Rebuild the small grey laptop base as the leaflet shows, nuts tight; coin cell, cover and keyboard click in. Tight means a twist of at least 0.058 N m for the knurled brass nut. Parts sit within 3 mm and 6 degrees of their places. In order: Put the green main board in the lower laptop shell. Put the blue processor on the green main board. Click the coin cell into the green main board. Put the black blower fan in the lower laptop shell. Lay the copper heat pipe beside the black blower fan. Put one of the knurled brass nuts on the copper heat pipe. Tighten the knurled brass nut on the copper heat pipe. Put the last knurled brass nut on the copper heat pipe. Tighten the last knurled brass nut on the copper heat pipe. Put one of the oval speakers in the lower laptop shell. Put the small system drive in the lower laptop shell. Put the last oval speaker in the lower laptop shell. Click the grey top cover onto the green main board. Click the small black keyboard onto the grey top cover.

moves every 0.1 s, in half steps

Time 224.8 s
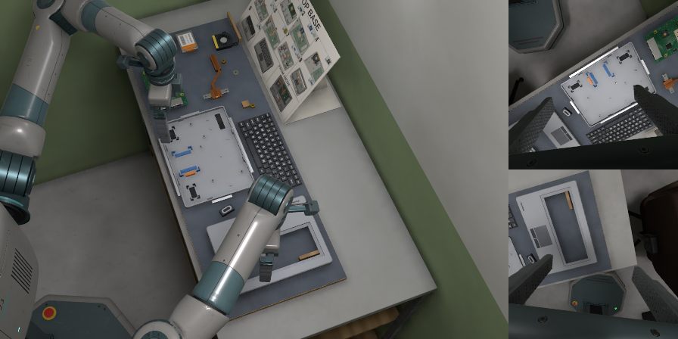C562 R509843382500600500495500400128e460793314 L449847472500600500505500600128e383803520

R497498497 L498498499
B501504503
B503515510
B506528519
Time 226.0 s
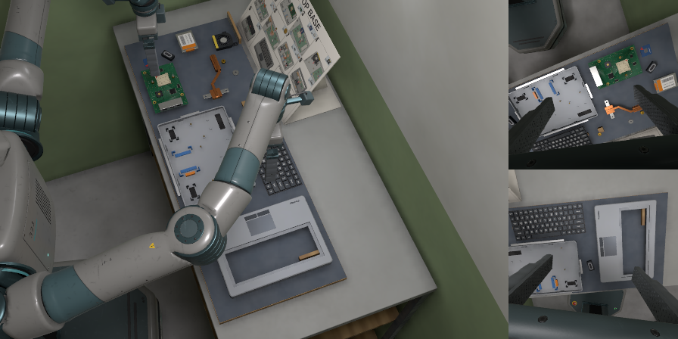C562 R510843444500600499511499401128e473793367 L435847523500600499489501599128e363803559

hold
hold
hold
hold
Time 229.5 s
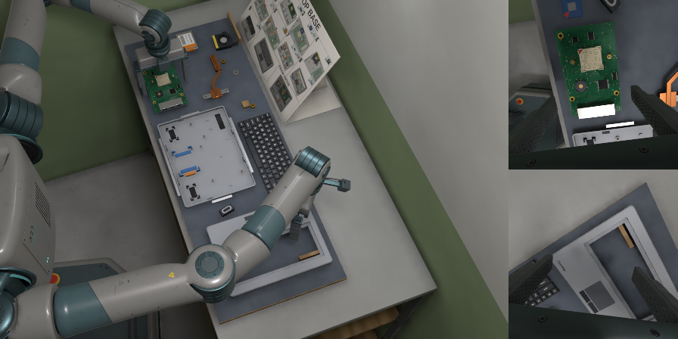C562 R534890425500600500466500406128e479820360 L436900535500600500594500535119e356822560

L496494495
hold
hold
hold
R497498497 L499514498
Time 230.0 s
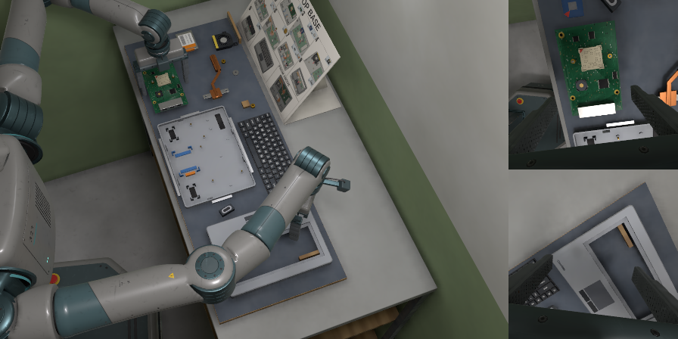C562 R534889425500600500465500406128e479820359 L436900534500600500594500535119e356822560

L499532498500502500500
L500548500
L500554500
L498548499
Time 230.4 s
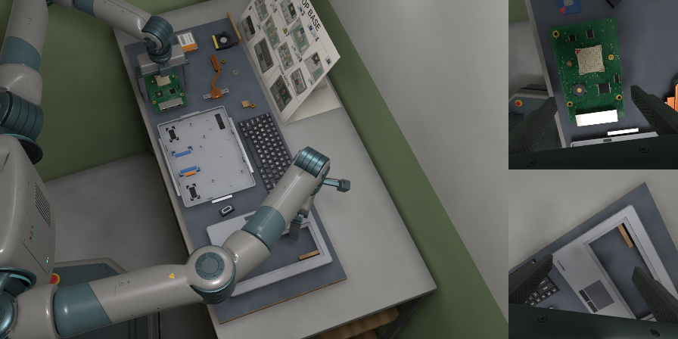C562 R534889425500600500466500406128e479820359 L437907535500600500594500534119e357822560

L498538499
L497522497
hold
hold
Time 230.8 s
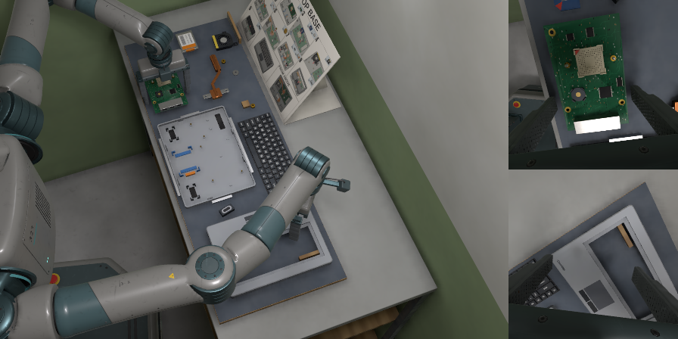C562 R534889425500600500466500406128e479820359 L436912535500600500594500534119e359821560

L499498498499500498460
L499498498500500500460
L499498498500500500460
L498498499500500500490
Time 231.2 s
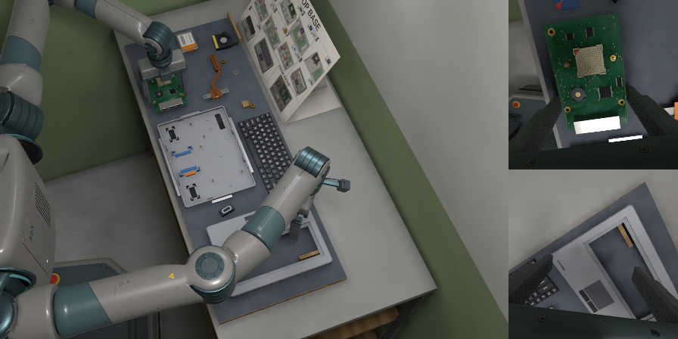C562 R534889425500600500466500406128e479820359 L437912535500600500594500534103e359821560

L498498499500500500490
L498498499500500500490
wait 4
L497476497
L500454494
L514436477
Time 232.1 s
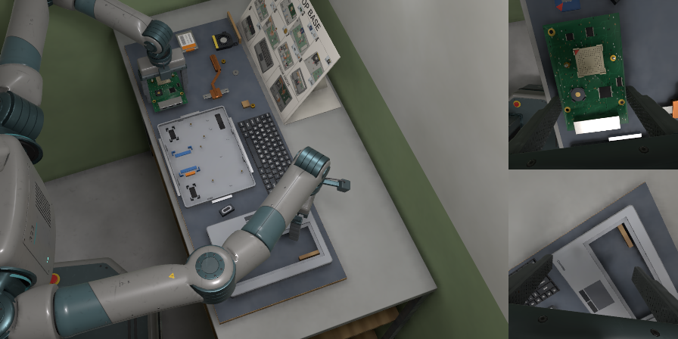C562 R534890425500600500466500406128e479820359 L437910535500600500594500534104e358822560

L529434454
L550450426
L566470402e613462495
L577486389500500500500e635464485
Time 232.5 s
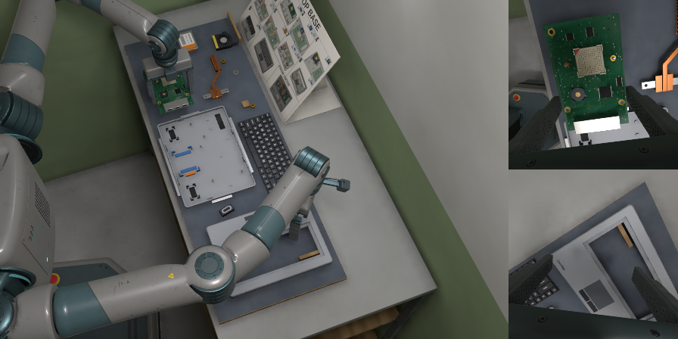C562 R534889425500600500466500406128e479820359 L443901525500600500594500534104e368815560

L580494380e647470475
L585496374e656464464
L582496377
L580496380
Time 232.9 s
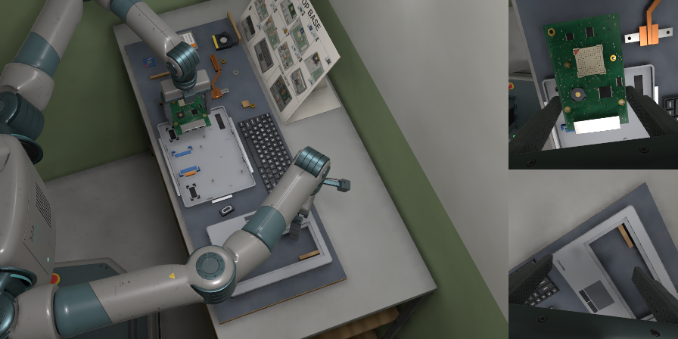C562 R534890425500600500466500406128e479820359 L457901506499600500594500534104e392810555

L579496382
L579496382e637480432
L579498382e634480423
L577500385
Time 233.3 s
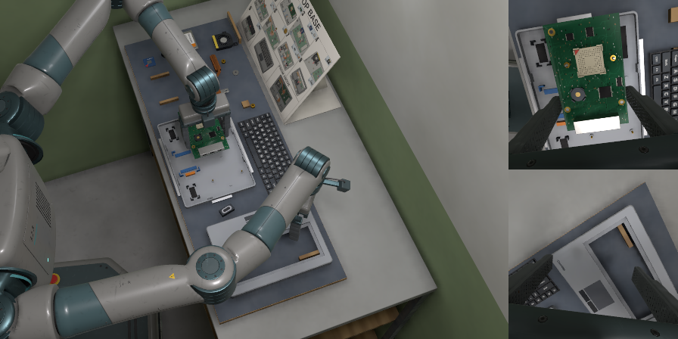C562 R534889425500600500466500406128e479820359 L471901486499600500594501534104e415806544

L573506390499498498500
L558518413
L540532437
L521534465499500498500
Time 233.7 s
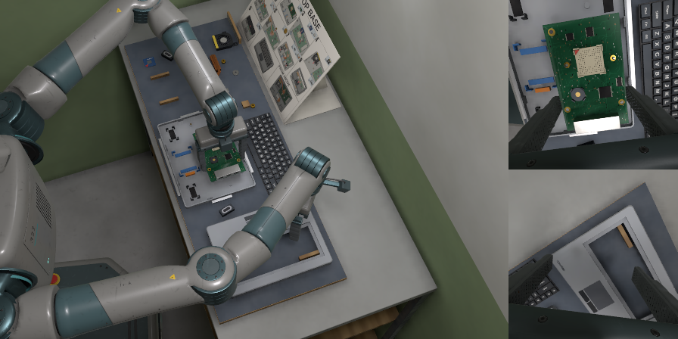C562 R534890425500600500466500406128e479820359 L481903472499600500594501535104e431806533

L508528485
L502516493
hold
hold
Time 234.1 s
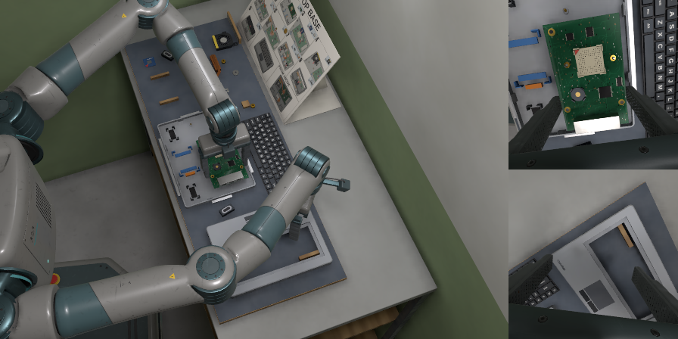C562 R534889425500600500466500406128e479820359 L483908469500600500594500535104e433808531

hold
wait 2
L498498499
L498502499
L498506499
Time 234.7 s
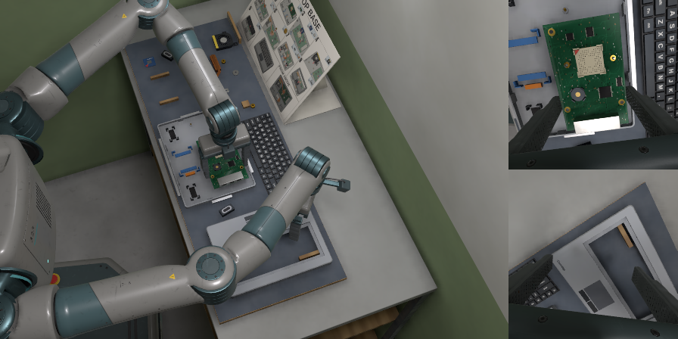C562 R534889425500600500465500406128e479820359 L483909469500600500594500535104e433809531

L498510499502502499500
L499510498
L499510498
L499510498e510504491
